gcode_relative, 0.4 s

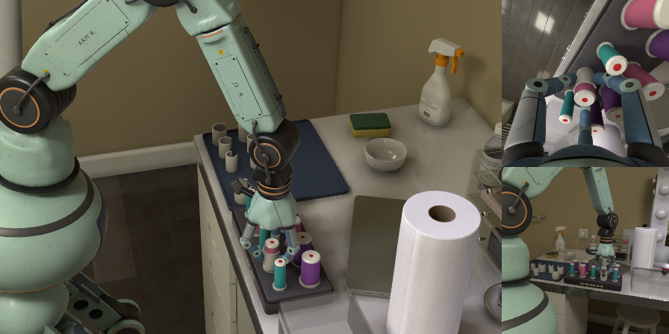R 373 -212 73, -1 0 -100, 99 11 -1, 28, tips 0 -23 146, 19 11 146, -19 11 146. Base. Camera 88 -1325 1101, 17 79 -58, 98 -22 0

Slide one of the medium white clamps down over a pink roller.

G91 G1 X-0.6 Y-0.7 Z4.4 A0.0 B0.0 C0.0 S33.8
M100 (thumb) 0.0 -12.7 4.2
M100 (index) 15.4 9.6 5.5
M100 (middle) -16.2 9.7 6.3
